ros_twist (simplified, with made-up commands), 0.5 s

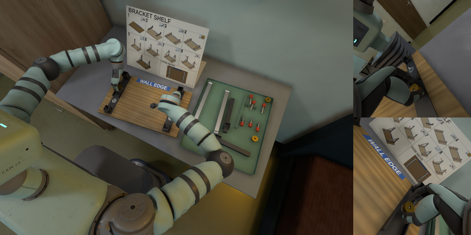R 531 -92 36, 0 -1 -100, 99 16 0, 19, tips 13 22 104, 21 54 105, 5 54 104. L 489 221 35, 0 0 -100, 95 30 0, 14, tips 23 -26 103, 19 -54 105, 5 -52 104. Base. Camera 194 -315 833, 31 22 -92, 45 -89 -5

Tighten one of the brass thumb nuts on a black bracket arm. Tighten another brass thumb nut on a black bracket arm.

right_twist: {linear: {x: -0.001, y: 0.002, z: -0.001}, angular: {x: 0.00, y: 0.00, z: -1.00}}
right_gripper: {position: 0.003}
right_thumb: {thumb_x: -0.001, thumb_y: -0.007, thumb_z: 0.003}
right_index: {index_x: 0.000, index_y: 0.004, index_z: 0.002}
right_middle: {middle_x: 0.000, middle_y: 0.004, middle_z: 0.002}
left_twist: {linear: {x: -0.001, y: 0.002, z: 0.000}, angular: {x: -0.01, y: 0.00, z: 0.55}}
left_gripper: {position: 0.002}
left_thumb: {thumb_x: -0.005, thumb_y: 0.000, thumb_z: 0.000}
left_index: {index_x: 0.000, index_y: 0.000, index_z: 0.000}
left_middle: {middle_x: 0.000, middle_y: 0.000, middle_z: 0.000}
cmd_vel: {linear: {x: 0.000, y: 0.000}, angular: {z: 0.000}}
